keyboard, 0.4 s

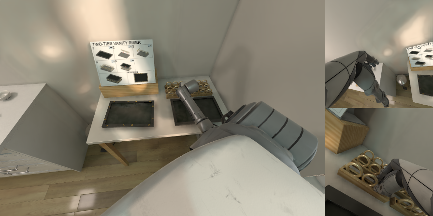R 157 695 690, -1 99 14, -10 -14 99, 2, tips 17 41 134, 25 59 136, 6 59 135, -11 52 131. L -479 -83 328, 0 100 0, 61 0 -79, 104, tips 9 10 133, 25 -112 135, 7 -113 135, -11 -113 131. Base. Head -38 52. Camera 1622, 0 79 61, 100 0 0

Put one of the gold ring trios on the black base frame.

R> d1 r17 x2 index 1 1 1
